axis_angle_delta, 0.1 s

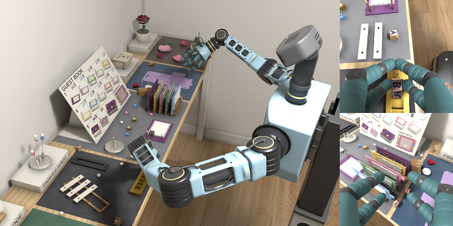R 645 -415 210, 57 57 -59, 71 -71 0, 33, tips 19 -24 131, 19 24 131, -19 24 131, -19 -24 131. L 522 138 76, 17 -58 -79, -98 -17 -9, 0, tips 19 5 131, 19 -8 130, -19 -14 131, -19 16 131. Base. Camera -61 1120 1147, 37 -72 -59, -88 -48 4

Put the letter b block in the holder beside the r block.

right position: 0.0 0.0 0.0; gripper: 3.2; thumb: 0.0 0.0 0.0; index: 0.0 0.0 0.0; middle: 0.0 0.0 0.0; ring: 0.0 0.0 0.0
left position: 0.1 -0.1 -0.8; thumb: 0.0 -0.2 -0.1; index: 0.0 0.3 -0.2; middle: 0.0 0.6 -0.2; ring: 0.0 -0.6 -0.2
